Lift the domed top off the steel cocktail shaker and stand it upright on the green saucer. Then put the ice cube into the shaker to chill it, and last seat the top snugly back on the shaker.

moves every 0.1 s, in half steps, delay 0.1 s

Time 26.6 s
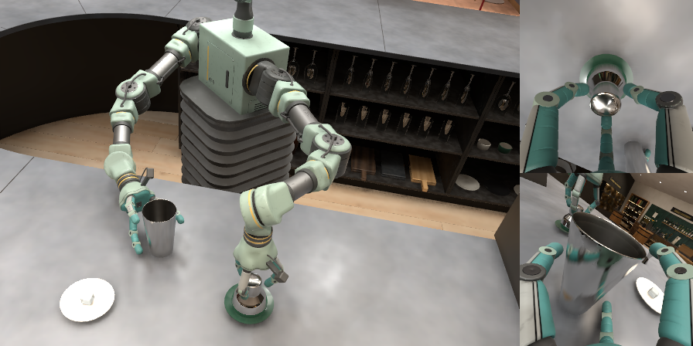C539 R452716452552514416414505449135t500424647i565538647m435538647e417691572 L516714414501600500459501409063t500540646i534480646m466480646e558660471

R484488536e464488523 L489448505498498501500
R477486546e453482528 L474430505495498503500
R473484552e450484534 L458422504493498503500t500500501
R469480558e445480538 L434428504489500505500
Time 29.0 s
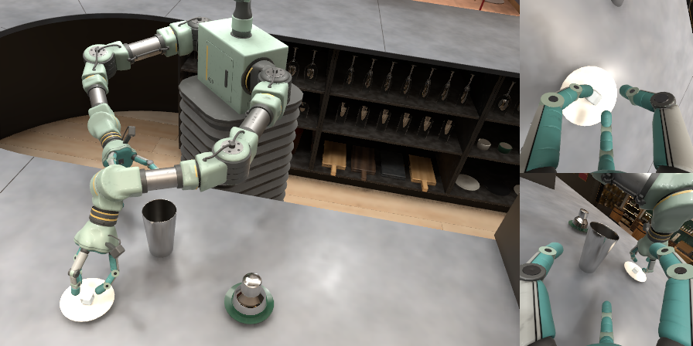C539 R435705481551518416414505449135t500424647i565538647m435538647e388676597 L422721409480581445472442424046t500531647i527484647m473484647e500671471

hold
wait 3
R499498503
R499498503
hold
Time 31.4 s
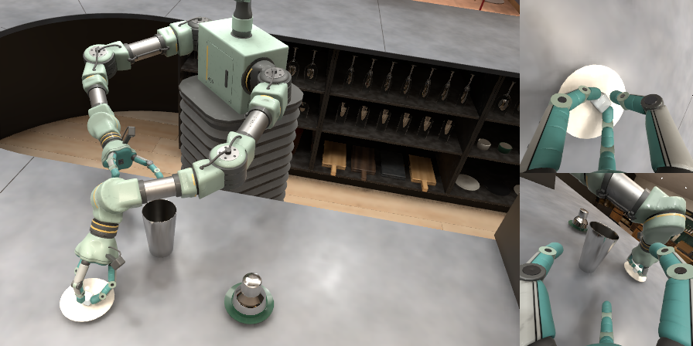C539 R435706481551518416414505449135t500424647i565538647m435538647e388676597 L422729409480581445472441424019t500514644i518493645m482493645e498676472

Li489503495
hold
hold
L503488505
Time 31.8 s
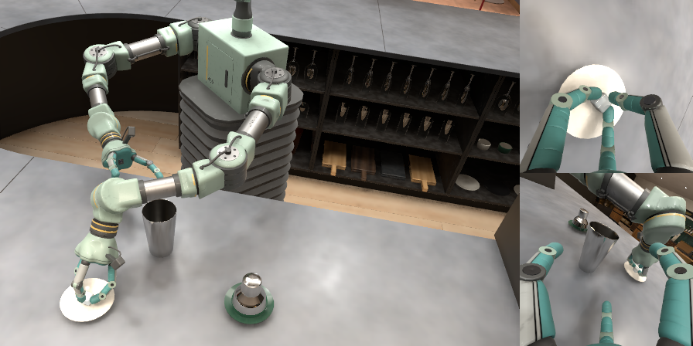C539 R435706481551518416414505449135t500424647i565538647m435538647e388676597 L422729409480581445472441424017t500512643i518494645m482494645e498676472

L503478507
L508462514502500499500
L516448521507500497500
L527432536514500496500
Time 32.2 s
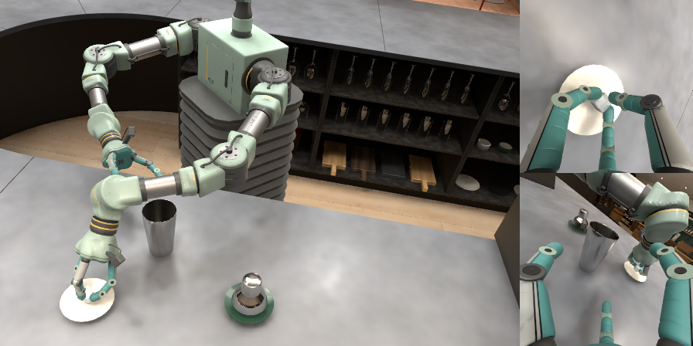C539 R435706480551518416414505449135t500424647i565538647m435538647e388676597 L423726409480581445472442424017t500512643i518494645m482494645e500672471

L538420549519502493500
L549412563523502492500
L556408573528502489500
L560408578529502487500
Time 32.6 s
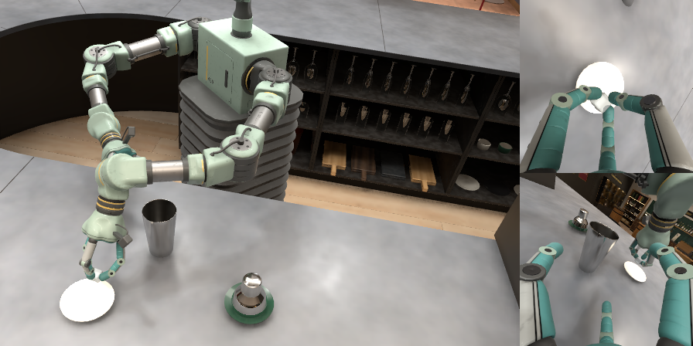C539 R435706481551518416414505449135t500424647i565538647m435538647e388676597 L429713418483588455469452418017t500512643i518494645m482494645e508662469

L561410580531502486500
L561414580532502488500
L562422582532502488500
L564440583532502488500
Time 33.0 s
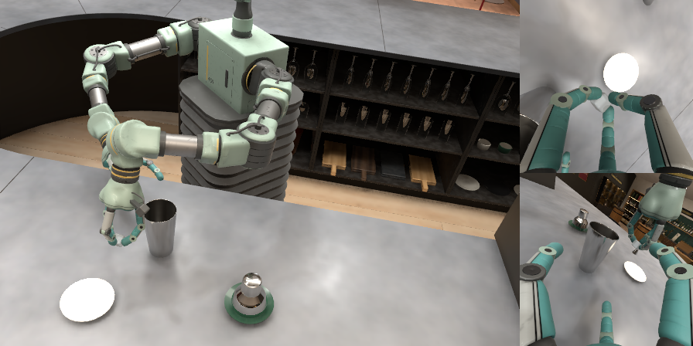C539 R435706481551518416414505449135t500424647i565538647m435538647e388676597 L440698432489595472466470411017t500512643i518494645m482494645e515652468

L567462584534502487500
L563488581532502488500
L558506573530502488500
L545514559522502490500
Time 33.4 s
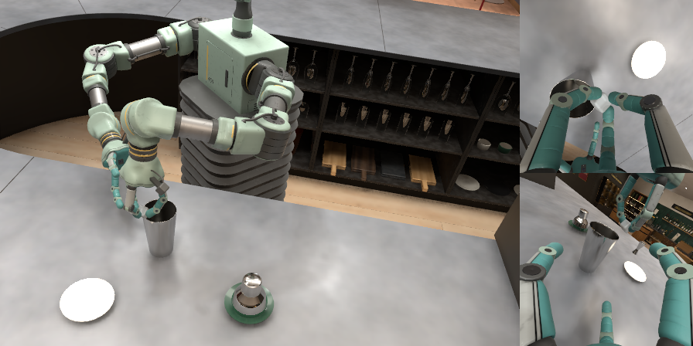C539 R435706481551518416414505449135t500424647i565538647m435538647e388676597 L450692444495599488463487408017t500512643i518494645m482494645e521648468

L530512541516502492500
L516506526
hold
L503498505502500499500
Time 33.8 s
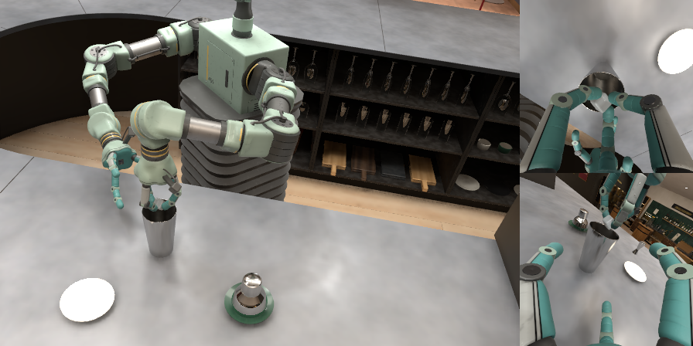C539 R435706480551518416414505449135t500424647i565538647m435538647e388676597 L457695453499600499462499408017t500512643i518494645m482494645e525650468

hold
hold
L500498504
L500502504
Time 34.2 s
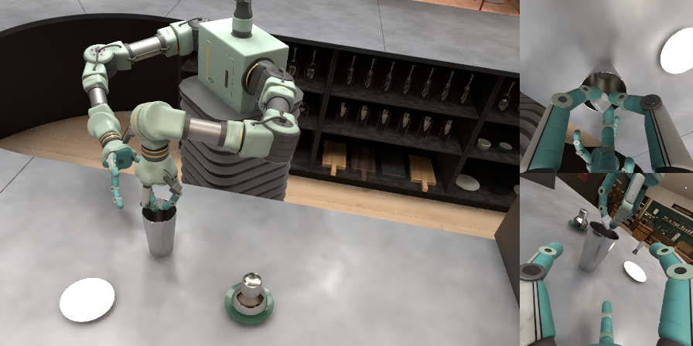C539 R435706481551518416414505449135t500424647i565538647m435538647e388676597 L457695453500600500462500408017t500512643i518494645m482494645e525650468

L500506504
L502510504
L501512502
L501514502
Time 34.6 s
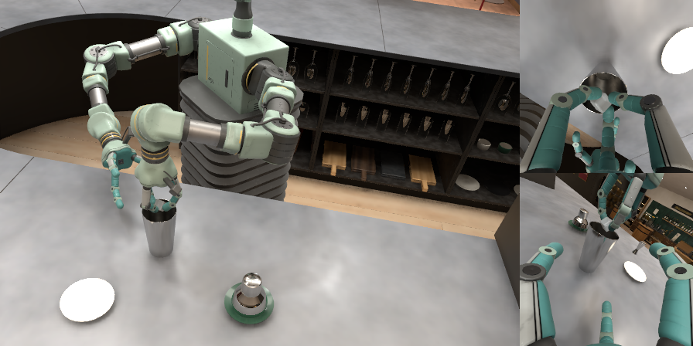C539 R435706481551518416414505449135t500424647i565538647m435538647e388676597 L457697453500600500462500408017t500512643i518494645m482494645e525650468

L499510503
L500506504
L500502504t500503501i493500497m507500497
Lt500509503i500496500m500496500
